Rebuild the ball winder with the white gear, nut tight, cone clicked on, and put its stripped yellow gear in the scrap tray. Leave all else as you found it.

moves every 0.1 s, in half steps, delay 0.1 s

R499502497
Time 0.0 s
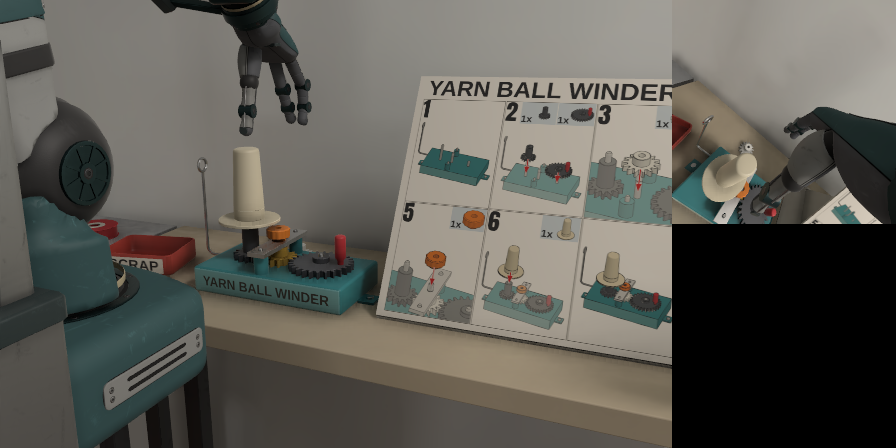C516 R479527467500600500543500590096t515488623i521606624m504606625e432442362

R501500498
R503500499 B499500501
R504500501 B497500502
R503500503 B496500503
R504500506 B495500503
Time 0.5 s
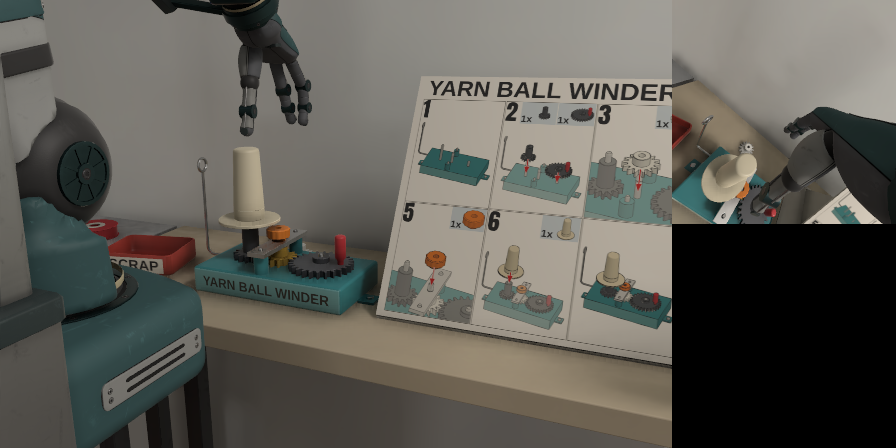C516 R479527467501600499543500590096t515488623i521606624m504606625e432442362

R508502509 B493500504
R511502510500502500500 B492500505
R511500510 B491500506
R515500513 B490500506
R516500514500502500500 B489500507
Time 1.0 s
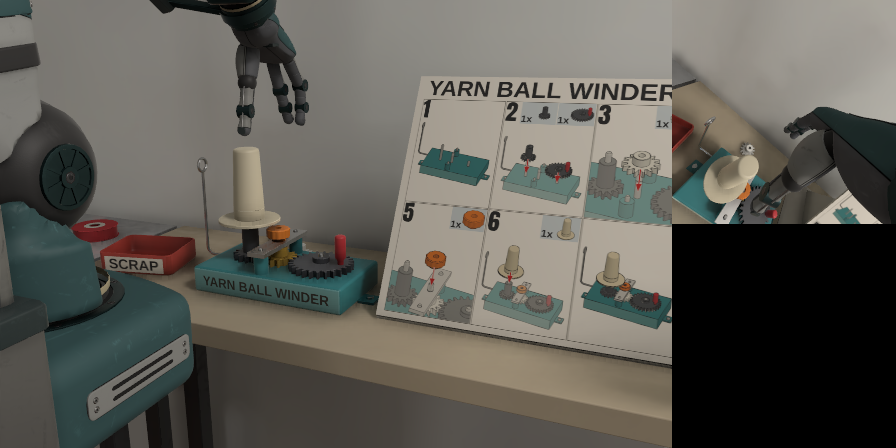C516 R478528468500600499542501591096t515488623i521606624m504606625e432441363

R518500515502504501500 B488500507
R520502515 B487500508
R521500518501502498500 B486500508
R523500518500502500500 B485500509
R525500519500504500500 B484500509
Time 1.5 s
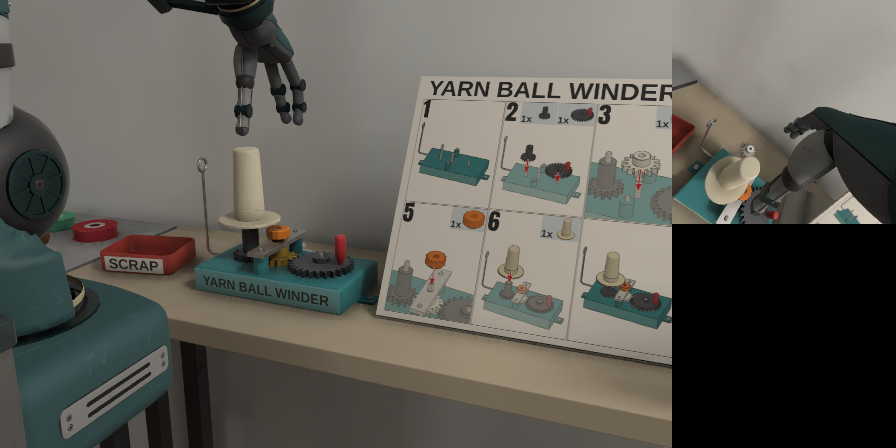C516 R477527468500600499542501591096t515488623i521606624m504606625e432441363

R527500520 B484500510
R527500520503504499500 B484500510
R528502522 B484500510
R529500520500504500500 B483500510
R529500520500504500500 B483500511
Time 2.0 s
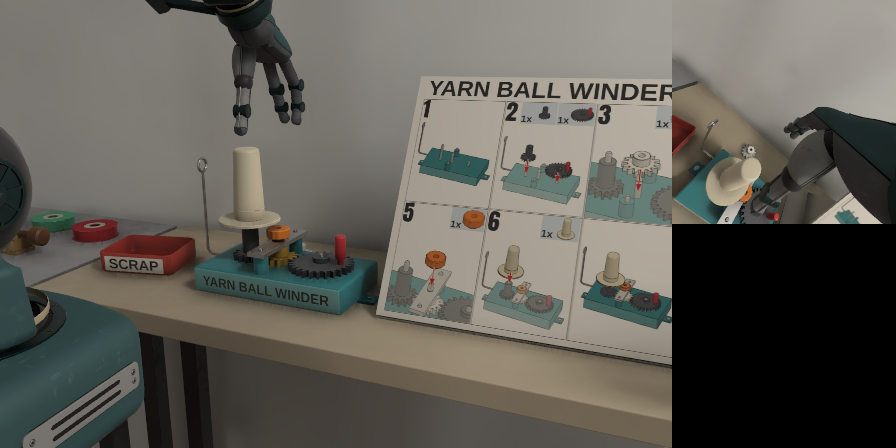C516 R477527468500600499542501591096t515488623i521606624m504606625e432440363

R529500520502504501500 B483500511
R531502521502504501500 B483500510
R531502521500504500500 B483500510
R532500519 B483500510
R532500519501504498500 B483500510
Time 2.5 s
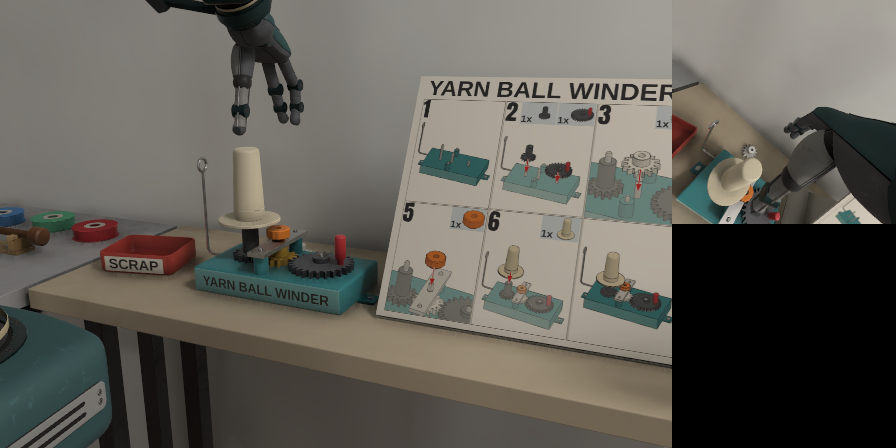C516 R476528468500600499542501591096t515488623i521606624m504606625e432441363

R530500516502504501500 B484500510
R528502516502504501500 B485500510
R528502516 B486500509
R529500514500502500500 B486500508
R527500513502504501500 B487500507
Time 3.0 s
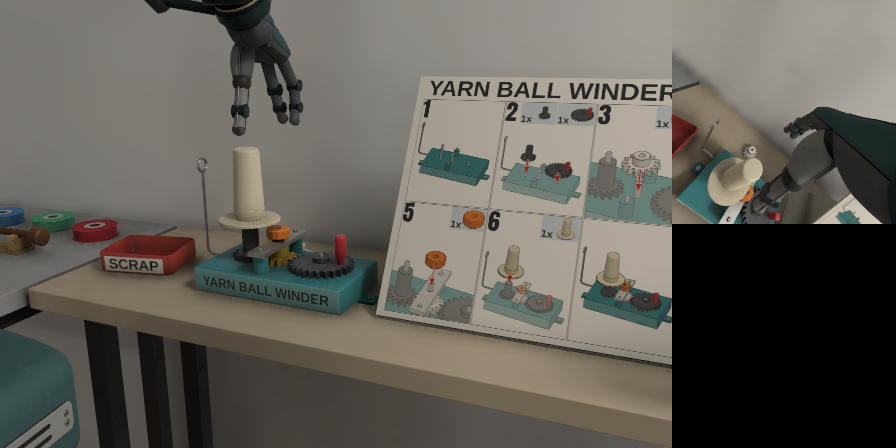C516 R477527468500600499542501591096t515488623i521606624m504606625e432443362

R527502513502504501500 B487500508
R521508520 B487500509
R511510523 B488500508
R508508520501502498500 B491500505
R513504511500504500500 B493500504
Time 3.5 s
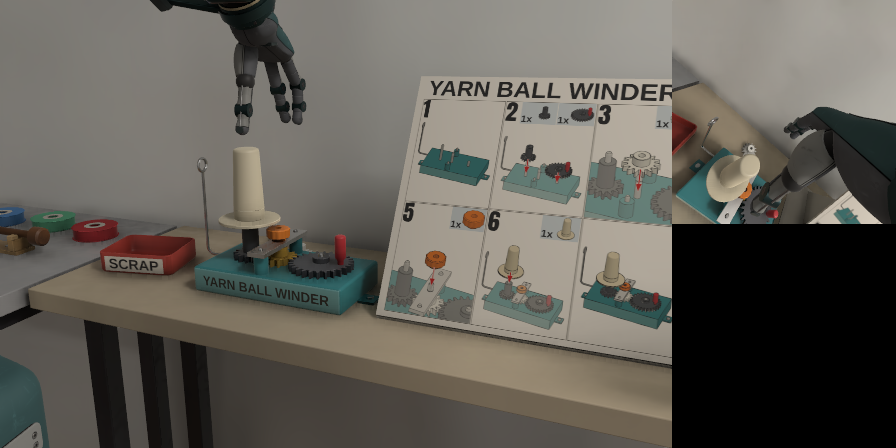C516 R477527467500600500541500591096t515488623i521606624m504606625e433445363

R516502509500504500500 B495500503
R516506508 B496500502
R513502504 B497500501
R506500500500502500500 B498500501
R501500498
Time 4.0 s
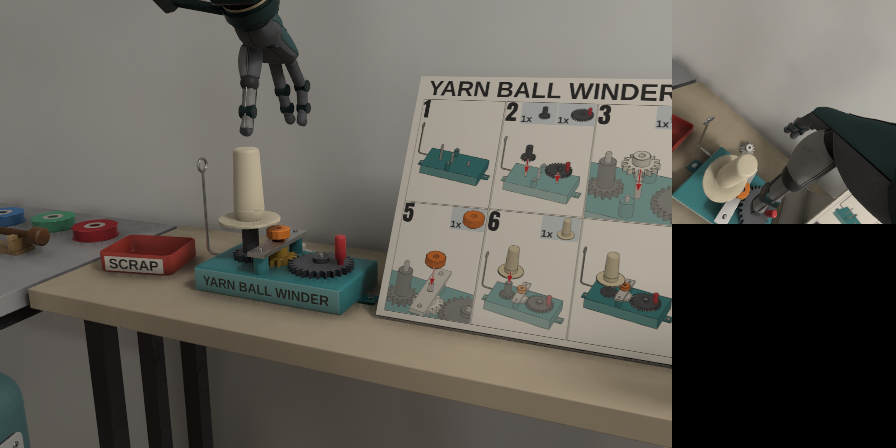C516 R479528467499600499543501591096t515488623i521606624m504606625e434446364

R499500497
hold
hold
hold
hold
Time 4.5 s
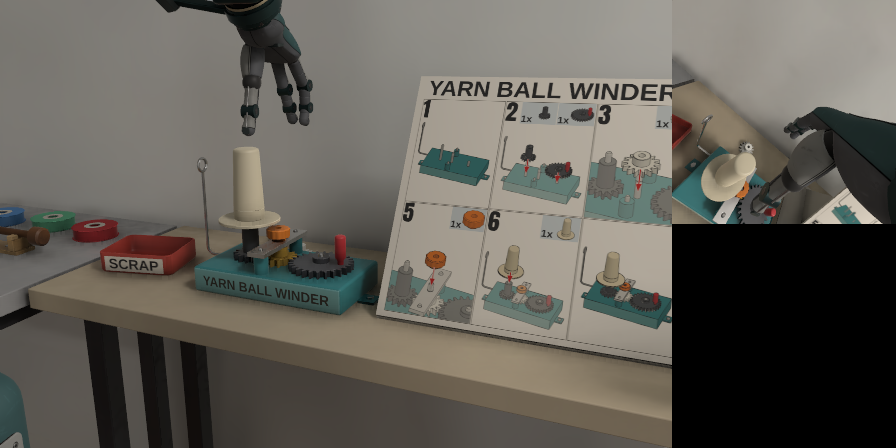C516 R479527467500600500543501590096t515488623i521606624m504606625e434446364

B494500502
B481500506
B469500510
B466500512
B473500510
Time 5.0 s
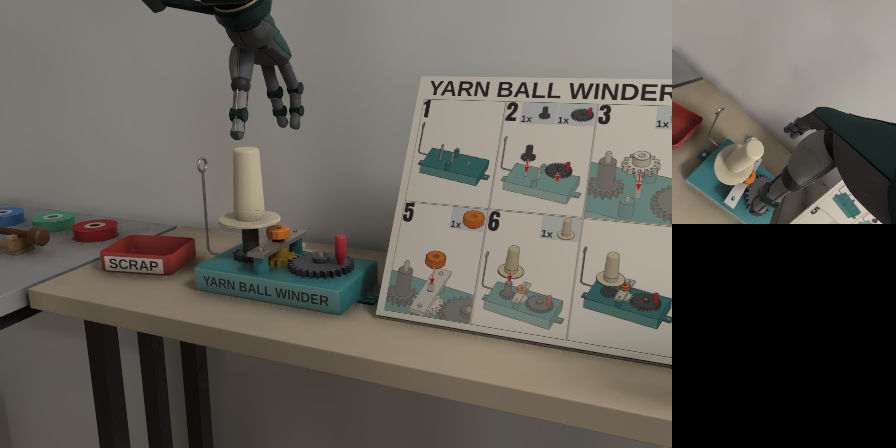C516 R474527459500600500541500591096t515488623i521606624m504606625e432446357

hold
hold
hold
hold
hold
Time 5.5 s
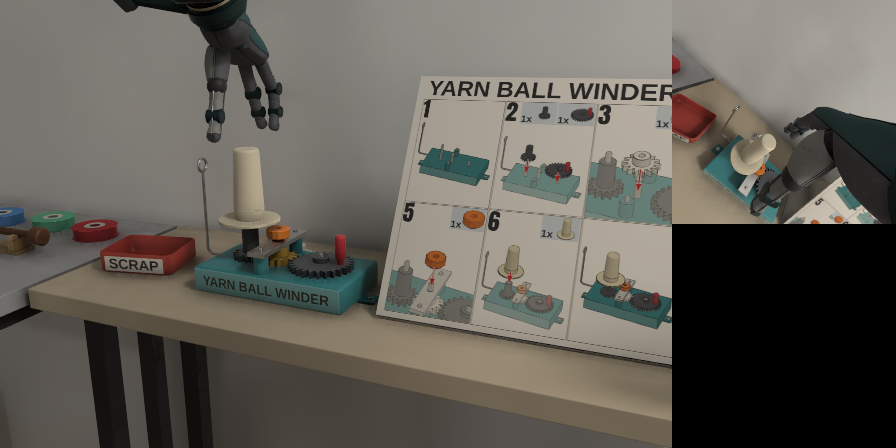C516 R471527455500600500540501592096t515488623i521606624m504606625e430446351

hold
hold
hold
Rm500497500
Ri498500500m500480498
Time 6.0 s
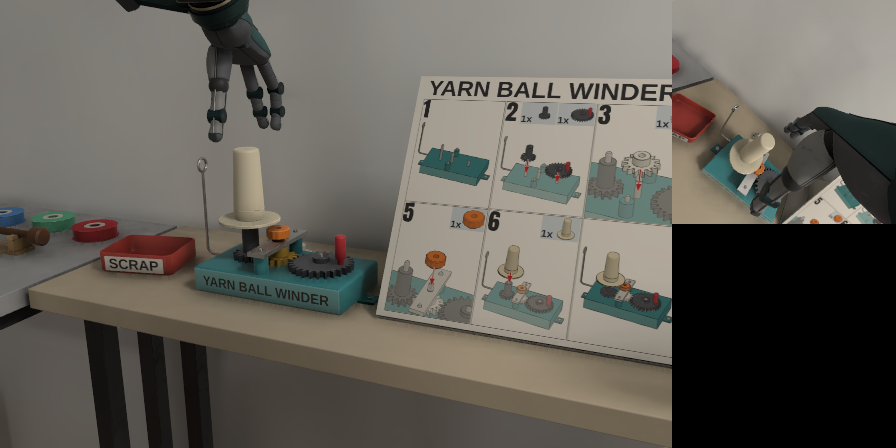C516 R471527455500600499540501592096t515488623i521606624m504606625e430446351

Ri496500500m500453483
Ri495500500m502445459
Rm502462455
Ri498500500m502486469
hold
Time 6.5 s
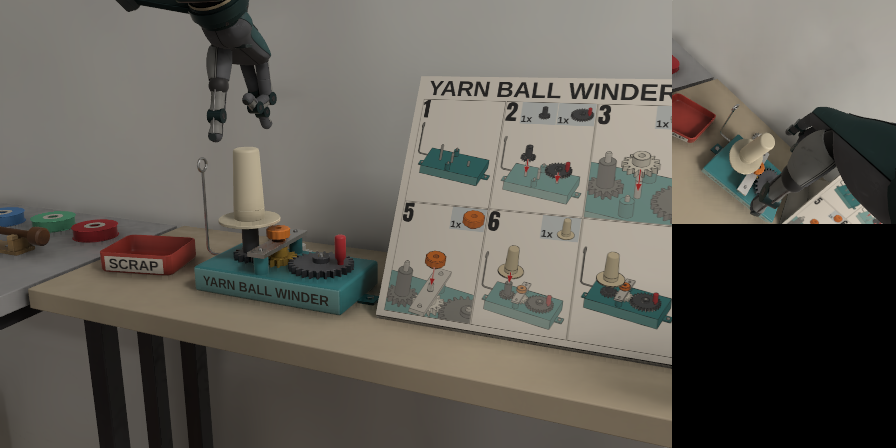C516 R471527455500600500540501592071t515488623i516604624m506544582e430446351

Rm500500496
Rt500502501i500498501
R499502510t500512501i500489501
R498502525500498500500i500489501
R499500535500496500500t500512501i500487500
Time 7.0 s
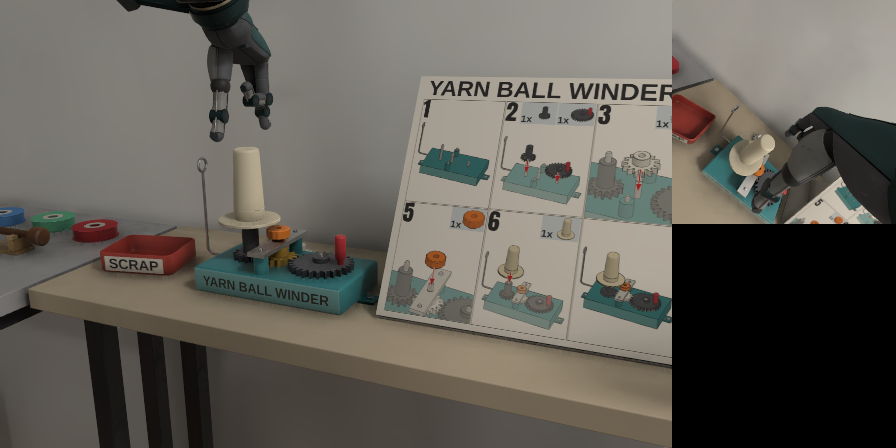C516 R471527457500600500540501592062t515493624i516597625m506544575e430447352

R498500537t500507499i500487500
R496500530502498501500t500506499i500494500
R497502522503498499500t500509499i500495500
R498502512t500507500i500491500m500500499
Rt499500500i500498500
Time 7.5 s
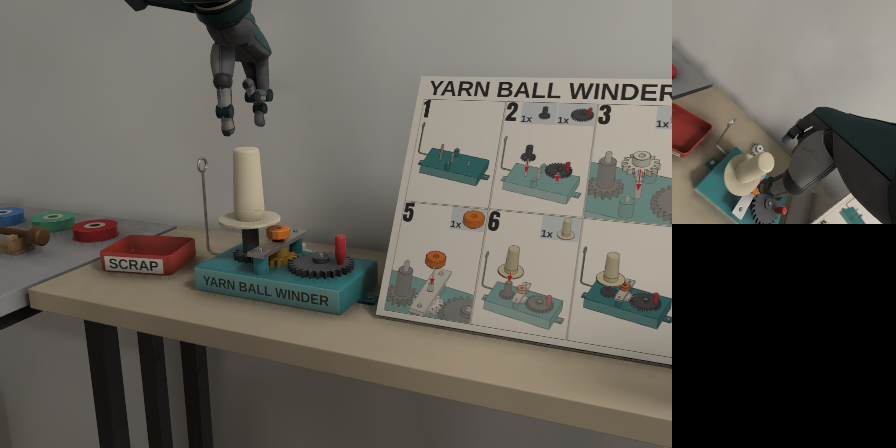C516 R471527465500600500538500593040t515509624i516584625m506544575e432449358

R499502502500500500500t500508500i500492500
Rt500502500i499503500
hold
Rt500498500
hold
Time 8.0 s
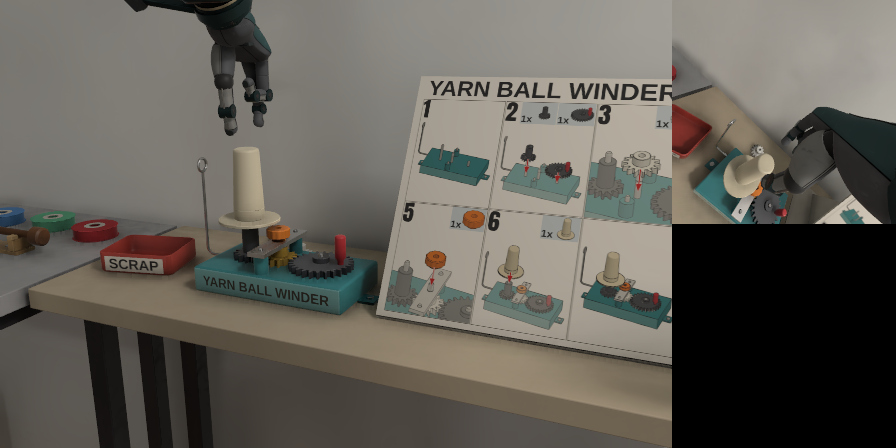C516 R471527465500600500537500593035t515512625i515581625m506544574e432450358

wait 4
R500504500
hold
hold
hold
R500512500t500505500i500495500
R500524500
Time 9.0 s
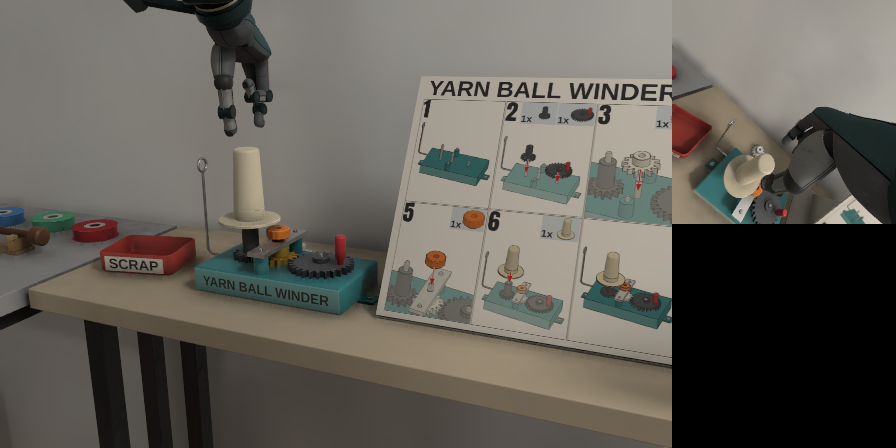C516 R471527465500600500537500593036t515512625i515582625m506544574e432450358

R500536500t500505500i500495500
R500542500t501504500i501496500
R500540500t501516497i502484497m500500498
R499534502t500505499i500494499m500499500
R500526500t499497500i499503500m500500501
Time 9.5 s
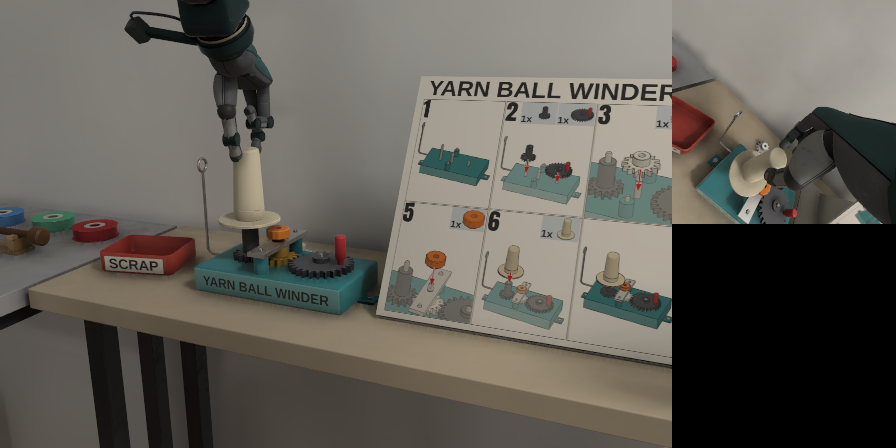C516 R471536465500600500537500593017t516524624i516569624m506544573e433451361

R500518500t500494501i499508502
hold
R500502500i500501500
R500502500
Rt500501500
Rt500506500i500495500
Ri500496500
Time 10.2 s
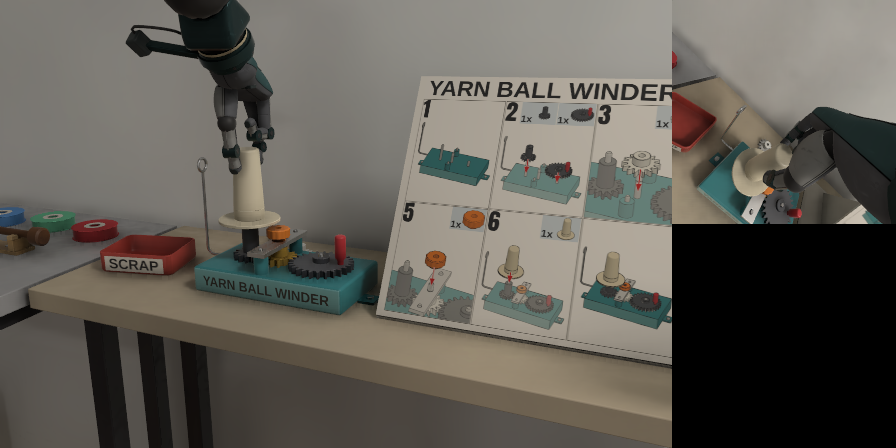C516 R471539465500600500537500593026t515518624i515575625m506544574e433452362

Rt500505500i500496500
Rt500499500i500495500
Rt500499500
Ri500495500
Rt500509498i500493498
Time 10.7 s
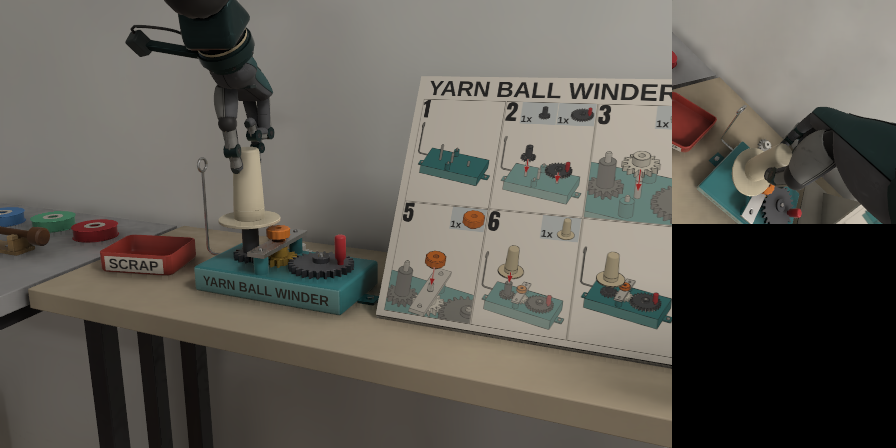C516 R471539465500600500537500593020t515521625i515569626m506544574e433452362

Rt502523494i503480494m500500497
Rt503535487i505468486
Rt504537485i506465484m500500497
R500500500t504537485i505465483m500500497
R500494500m500500497
R500488500m500500497
